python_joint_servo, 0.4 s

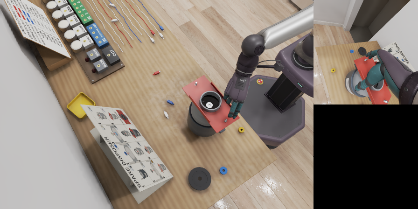R joints -7 16 -15 85 35 57 -59, 574 42 274, -1 0 -100, 79 62 -1, 96, tips 15 -12 123, 23 106 124, 6 106 125, -10 40 66, -21 39 60. Torso joints 594. Base. Camera 1023 260 1207, -18 -37 -91, -85 53 -5
arm.servo_j([-0.114, 0.273, -0.261, 1.492, 0.619, 0.989, -1.026])
arm.gripper.move(0.096)
arm.move_thumb(0.015, -0.012, 0.123)
arm.move_index(0.023, 0.106, 0.124)
arm.move_middle(0.006, 0.106, 0.125)
arm.move_ring(-0.010, 0.040, 0.066)
arm.move_little(-0.021, 0.039, 0.060)
torso.move(0.594)
base.move(0.000, 0.000, 0.000)

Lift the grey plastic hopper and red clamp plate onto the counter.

arm.servo_j([0.113, 0.556, -0.208, 1.112, 0.741, 1.323, -1.375])
arm.move_index(0.023, 0.105, 0.124)
arm.move_middle(0.006, 0.107, 0.125)
